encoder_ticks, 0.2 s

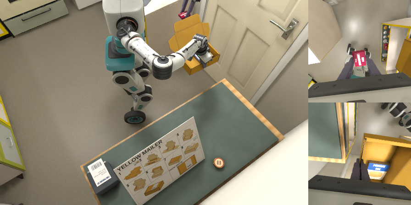R joints 112 62 -119 113 87 -61 26, 486 -273 918, 28 13 -95, -41 91 0, 3. L joints 107 33 -103 91 -58 89 80, 423 121 992, -28 -13 -95, 43 -91 0, 46. Torso joints 353. Base. Camera 133 -1084 1961, 2 49 -87, 100 -9 -3
3324,2759,688,3338,3042,1355,2346,3,3267,2418,874,3078,1389,3063,2962,46,353,0,0,2048

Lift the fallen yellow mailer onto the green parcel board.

3324,2760,689,3336,3045,1355,2343,0,3267,2416,874,3077,1389,3063,2963,43,353,61,-3,1983
